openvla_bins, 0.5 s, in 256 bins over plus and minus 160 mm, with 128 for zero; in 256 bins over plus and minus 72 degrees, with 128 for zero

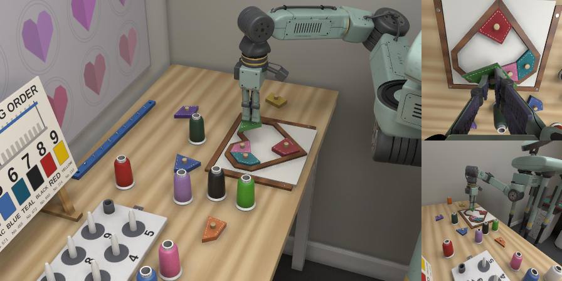R 108 -71 1356, 1 81 58, -33 55 -77, 10. Base. Camera 829, -2 -82 -58

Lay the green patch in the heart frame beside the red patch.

174 144 150 127 99 108 1 128 128 128
